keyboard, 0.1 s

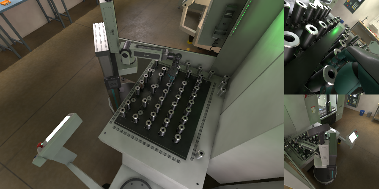R 306 1140 968, -3 100 -6, -41 -7 -91, 50, tips 15 11 122, 24 77 123, 6 76 123, -8 28 66, -17 31 57. Base. Camera 1216, 0 83 56, 100 0 0

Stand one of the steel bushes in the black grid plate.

> z13 thumb -1 -1 0 index 0 2 0 middle 0 2 0 little -1 0 5
